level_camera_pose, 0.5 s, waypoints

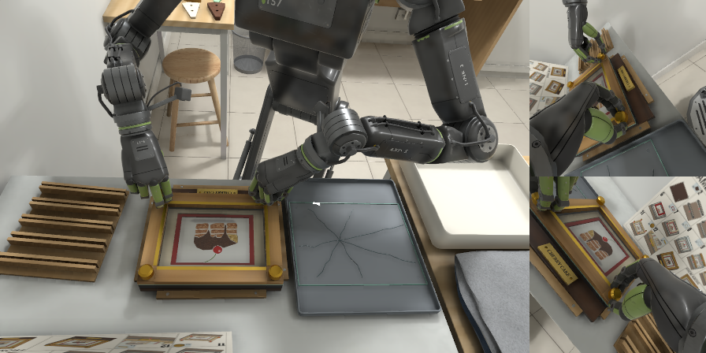R -164 594 465, 0 100 1, 40 1 -92, 17, tips 14 31 124, 24 62 125, 6 63 125, -9 40 62, -21 40 56. L 67 593 472, 1 100 0, 100 -1 6, 16, tips 15 -32 123, 24 -64 125, 6 -62 124, -10 -40 62, -21 -39 56. Base. Camera 1452, 7 75 66, 100 -9 0
R459648366500600501540501408017t500500500i500500500m500500500r500500500l500500500 L517648368501600500600499506016t500500500i500500500m500500500r500500500l500500500 B500500500

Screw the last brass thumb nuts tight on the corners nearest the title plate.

R459648366500600501466501406004t500501500i500501500m500501500r500500499l500500499 L517648368499600500577501437003i500501500r500500499 B499500500
